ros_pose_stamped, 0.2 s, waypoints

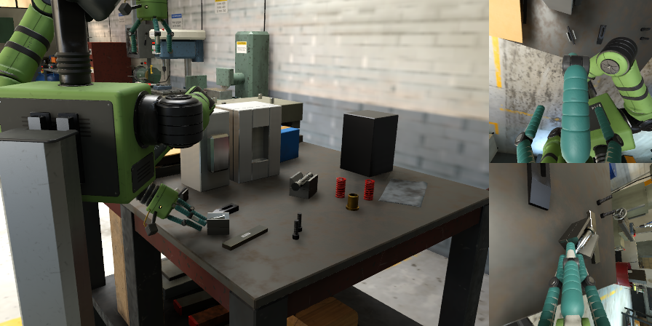R 262 -203 1036, 16 -83 -53, 11 -52 85, 18. L 411 -41 1480, 0 0 -100, 0 -100 0, 102. Camera -786 -473 1515, 95 14 -28, 14 -99 1
right_pose: {position: {x: 0.2618, y: -0.2032, z: 1.0362}, orientation: {x: 0.871, y: 0.086, z: 0.046, w: 0.481}}
right_gripper: {position: 0.0181}
left_pose: {position: {x: 0.4112, y: -0.0412, z: 1.4801}, orientation: {x: 1.000, y: 0.000, z: 0.000, w: 0.000}}
left_gripper: {position: 0.1020}

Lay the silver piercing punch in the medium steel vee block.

right_pose: {position: {x: 0.2610, y: -0.2012, z: 1.0407}, orientation: {x: 0.872, y: 0.085, z: 0.046, w: 0.480}}
right_gripper: {position: 0.0273}
left_pose: {position: {x: 0.4112, y: -0.0416, z: 1.4801}, orientation: {x: 1.000, y: 0.000, z: 0.000, w: 0.000}}
